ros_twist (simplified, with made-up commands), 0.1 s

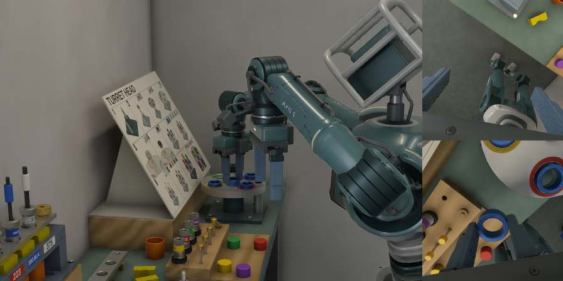R 433 -236 1138, 0 1 -100, -58 -81 -1, 39. L 279 320 1293, 0 0 -100, 34 -94 0, 110. Base. Camera 152 1551 1670, 18 -96 -23, -98 -18 -1

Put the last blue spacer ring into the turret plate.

right_twist: {linear: {x: 0.076, y: -0.212, z: 0.079}, angular: {x: 0.00, y: 0.00, z: 0.00}}
right_gripper: {position: 0.029}
left_twist: {linear: {x: 0.000, y: 0.000, z: 0.000}, angular: {x: 0.00, y: 0.00, z: 0.00}}
left_gripper: {position: 0.110}
cmd_vel: {linear: {x: 0.000, y: 0.000}, angular: {z: 0.00}}
